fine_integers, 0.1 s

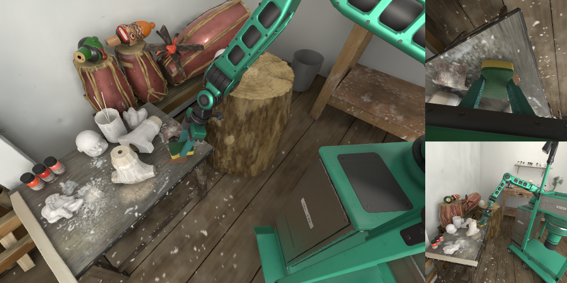R 573 585 21, -8 44 -90, -99 -17 0, 49. Camera 55 494 733, 61 -4 -79, -7 -100 0
57276,58465,2081,-21435,18027,5032,4884

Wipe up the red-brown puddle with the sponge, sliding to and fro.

56238,59760,1998,-21490,18055,5027,4701
